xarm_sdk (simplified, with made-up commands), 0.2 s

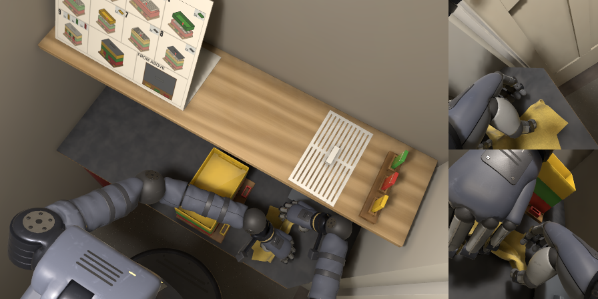R 494 -271 777, 0 0 -100, 7 100 0, 50, tips 15 14 124, 21 79 125, 4 80 125, -13 80 122, -28 81 110. L 378 -264 777, 0 0 -100, 0 100 0, 50, tips 15 -14 124, 21 -79 125, 4 -79 125, -12 -80 122, -28 -81 110. Base. Camera 160 -166 2115, 31 16 -94, 51 -86 3
right.set_servo_cartesian([494.2, -271.1, 776.7, 180.0, 0.2, 176.2])
right.set_gripper_position(446)
right.move_thumb(15.1, 14.0, 123.9)
right.move_index(20.8, 79.4, 125.1)
right.move_middle(4.3, 79.5, 125.2)
right.move_ring(-12.6, 79.8, 121.7)
right.move_little(-28.0, 81.1, 109.6)
left.set_servo_cartesian([378.1, -263.9, 777.1, -179.9, -0.3, -179.8])
left.set_gripper_position(445)
left.move_thumb(15.3, -14.1, 124.2)
left.move_index(21.0, -79.3, 125.4)
left.move_middle(4.0, -79.3, 125.3)
left.move_ring(-12.4, -79.7, 122.0)
left.move_little(-27.6, -81.5, 109.7)
base.move(0.0, 0.0, 0.0)

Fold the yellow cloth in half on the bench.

right.set_servo_cartesian([494.1, -270.5, 777.4, 180.0, 0.3, 176.2])
right.set_gripper_position(447)
right.move_thumb(15.2, 13.9, 123.9)
right.move_middle(4.4, 79.6, 125.2)
right.move_ring(-12.6, 80.1, 121.7)
right.move_little(-28.0, 81.3, 109.5)
left.set_servo_cartesian([377.6, -263.8, 777.2, -179.9, -0.3, -179.8])
left.set_gripper_position(446)
left.move_thumb(15.3, -13.9, 124.2)
left.move_index(21.0, -79.4, 125.4)
left.move_middle(4.1, -79.4, 125.2)
left.move_ring(-12.4, -79.9, 122.0)
left.move_little(-27.5, -81.7, 109.7)
